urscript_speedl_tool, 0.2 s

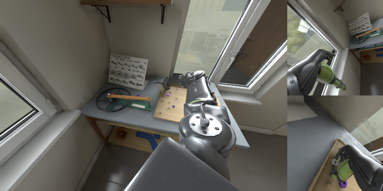R 200 614 726, 2 100 1, 22 -1 98, 9, tips 17 29 107, 18 63 108, 6 44 69, -10 40 62, -21 39 56. L -319 116 -160, -10 97 24, 35 26 -90, 96, tips 15 12 123, 21 -106 124, 4 -106 125, -13 -107 122, -28 -104 102. Base. Head -48 42. Camera 616, 0 67 74, 100 0 0

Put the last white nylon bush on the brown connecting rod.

speedl(in_tool([-0.001, 0.001, -0.012, 0.00, 0.00, 0.00]), a=5) # right
rq_move(255) # right
set_thumb([0.000, 0.000, 0.000]) # right
set_index([0.000, 0.000, 0.000]) # right
set_middle([0.000, 0.000, -0.014]) # right
set_ring([0.000, 0.000, -0.008]) # right
set_little([-0.001, 0.003, -0.005]) # right
speedl(in_tool([0.000, 0.000, 0.000, 0.00, 0.00, 0.00]), a=5) # left
rq_move(0) # left
set_thumb([0.000, 0.000, 0.000]) # left
set_index([0.000, 0.000, 0.000]) # left
set_middle([0.000, 0.000, 0.000]) # left
set_ring([0.000, 0.000, 0.000]) # left
set_little([0.000, 0.000, 0.000]) # left
set_base([0.000, 0.000, 0.00])
set_head([0.00, 0.00])
